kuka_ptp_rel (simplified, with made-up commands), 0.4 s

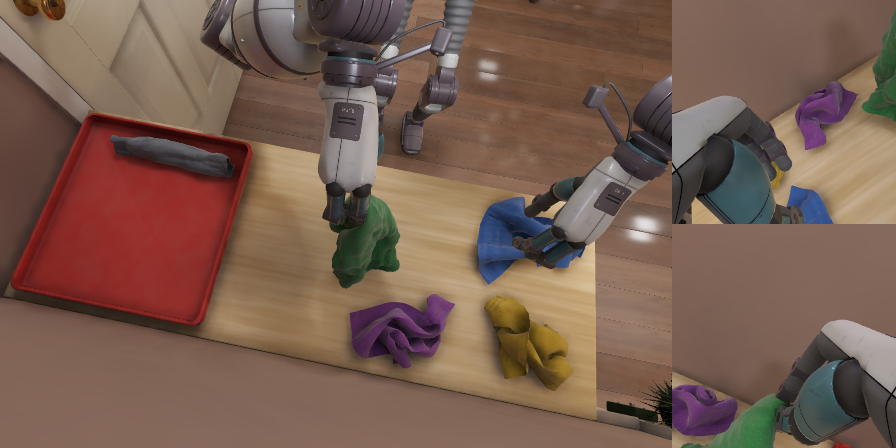R joints 79 31 -28 115 27 -95 45, 801 -159 272, 26 12 -96, 96 -10 25, 0, tips 21 50 154, 28 66 154, 4 59 154. L joints 119 55 -92 112 66 -56 55, 750 147 162, -5 -17 -98, -98 22 1, 41, tips 21 -27 153, 30 -89 154, 6 -89 154. Torso joints 400. Base. Camera 980 -177 765, -29 -1 -96, -14 99 3

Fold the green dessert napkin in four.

R: PTP_REL {A1 0.30, A2 2.69, A3 2.50, A4 -1.84, A5 0.04, A6 0.00, A7 -1.01}
L: GRIP(41.6)
